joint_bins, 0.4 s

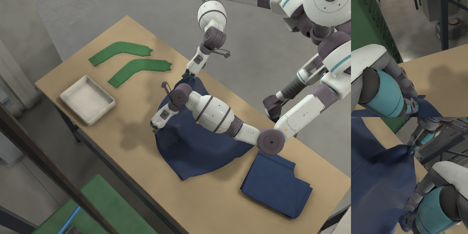R joints 95 55 -68 127 49 -82 37, 662 -177 223, 12 -24 -96, 90 43 0, 0, tips 21 51 150, 28 72 154, 6 71 154. L joints 92 17 -62 80 28 -87 87, 921 -9 158, 11 -23 -97, -84 -54 3, 0, tips 22 -46 154, 29 -67 155, 6 -64 153. Torso joints 452. Base. Camera 1100 779 1677, -16 -46 -88, -93 37 -2

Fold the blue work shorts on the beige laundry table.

142 102 119 140 120 93 148 0 128 128 128 128 128 128 128 128 128 121 150 137 154 135 134 125 0 128 128 128 128 128 128 128 128 128 128 128 128 128
